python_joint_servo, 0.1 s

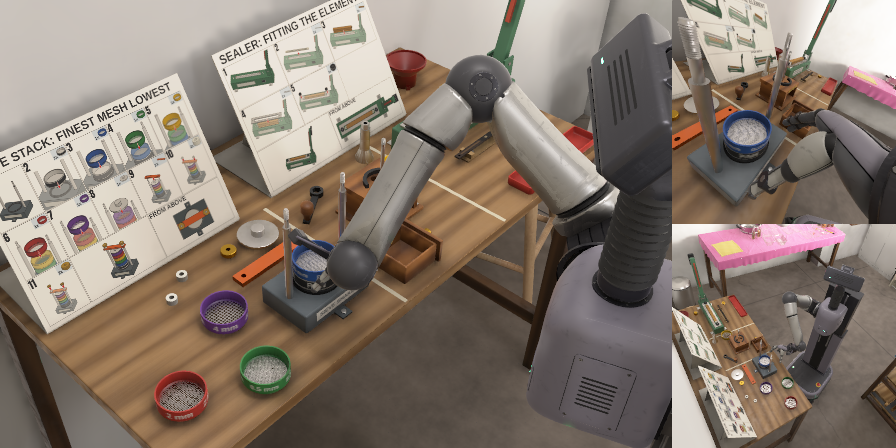R joints 131 12 40 114 94 85 16, 469 -124 121, 50 -13 -86, -23 -97 1, 81, tips 13 -11 103, 20 89 104, 5 89 105, -9 34 55. Torso joints 701. Base. Camera 89 766 1054, 30 -70 -65, -92 -40 1
arm.servo_j([2.293, 0.209, 0.699, 1.992, 1.644, 1.478, 0.285])
arm.gripper.move(0.081)
arm.move_thumb(0.013, -0.011, 0.103)
arm.move_index(0.020, 0.089, 0.104)
arm.move_middle(0.005, 0.089, 0.105)
arm.move_ring(-0.009, 0.034, 0.055)
torso.move(0.701)
base.move(0.000, 0.000, 0.000)

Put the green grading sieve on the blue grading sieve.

arm.servo_j([2.239, 0.091, 0.765, 1.947, 1.571, 1.431, 0.235])
arm.move_thumb(0.012, -0.011, 0.103)
arm.move_ring(-0.009, 0.034, 0.056)
base.move(0.000, 0.000, 0.001)
